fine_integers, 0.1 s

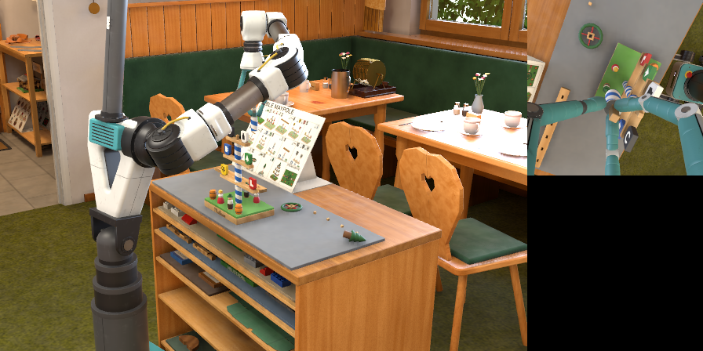R 556 -22 1103, -3 -3 -100, -95 30 2, 11, tips 0 -18 200, 9 1 197, -8 1 196. Base. Camera -987 -1546 1628, 68 66 -32, 69 -72 0
55559,-2186,110349,18360,-25005,115,1077,0,-1832,19964,871,83,19682,-824,77,19634,0,0,0

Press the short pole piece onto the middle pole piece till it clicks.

51265,583,110752,19062,-24363,136,0,0,-1853,19929,-433,-82,19183,440,-56,19164,-1,-20,0
